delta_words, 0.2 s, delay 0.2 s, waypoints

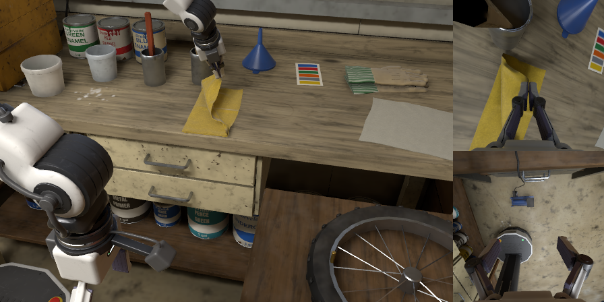R -162 500 340, 0 100 0, -22 0 -98, 96. L -21 533 1105, 21 89 40, 95 -28 13, 2. Camera 619, 0 59 81, 100 0 0

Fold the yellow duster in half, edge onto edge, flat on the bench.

R left 1 L right 37 down 48 away 26 tipnear 4 ccw 4 tipright 7 close 2
